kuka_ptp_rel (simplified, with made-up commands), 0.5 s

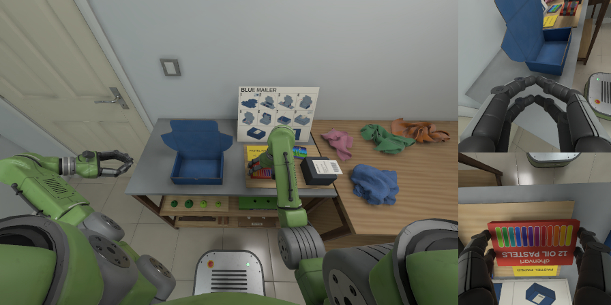R joints -5 -26 77 70 59 -148 -24, 478 -164 938, 15 -1 -99, 1 100 0, 126, tips 18 -77 145, 18 75 146, -18 75 146, -18 -77 145. L joints 57 -7 88 24 128 -158 47, 448 410 1034, 47 -67 -57, -88 -35 -32, 0, tips 18 8 146, 18 -5 146, -18 -6 146, -18 7 146. Torso joints 704. Base. Camera 108 2 1544, 61 0 -79, 1 -100 0

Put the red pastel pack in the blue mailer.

R: PTP_REL {A1 -14.32, A2 4.12, A3 -0.06, A4 -2.24, A5 -7.60, A6 4.78, A7 8.40}
R: GRIP(120.5)
L: PTP_REL {A1 -0.05, A2 -0.07, A3 -0.48, A4 0.47, A5 -0.32, A6 0.28, A7 -0.32}
SET_torso({t1 2.2})
